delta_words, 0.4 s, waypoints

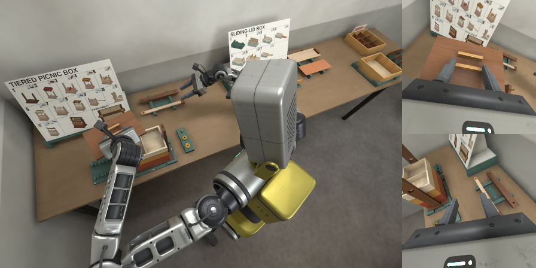R -46 742 646, -81 57 -12, -15 0 99, 52. L -269 616 333, -48 62 62, 79 1 61, 59. Base. Camera 958, 5 87 49, 100 -6 0

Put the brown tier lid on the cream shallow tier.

R right 0 L right 61 down 33 away 35 cw 13 close 10 B500500500
